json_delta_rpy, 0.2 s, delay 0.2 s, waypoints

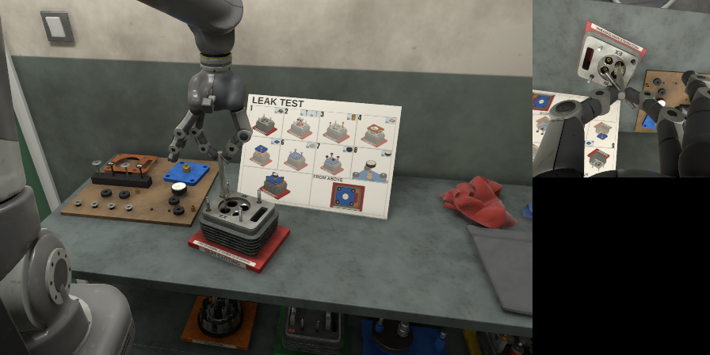R 457 -213 252, 2 3 -100, 11 99 3, 5, tips 0 -15 174, 30 95 177, 0 13 176, -30 99 175. Base. Camera -267 -322 622, 86 1 -52, 1 -100 0

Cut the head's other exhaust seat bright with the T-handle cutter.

{"arm": {"position": {"x": 2.3, "y": 1.6, "z": 0.5}, "rotation": {"roll": 0.1, "pitch": 0.6, "yaw": 0.0}, "grip": 0.00, "thumb": {"thumb_x": 0.0, "thumb_y": 33.0, "thumb_z": -19.0}, "index": {"index_x": 0.0, "index_y": -0.3, "index_z": 0.1}, "middle": {"middle_x": 0.0, "middle_y": -49.8, "middle_z": -35.2}, "ring": {"ring_x": 0.0, "ring_y": -0.3, "ring_z": 0.2}}}
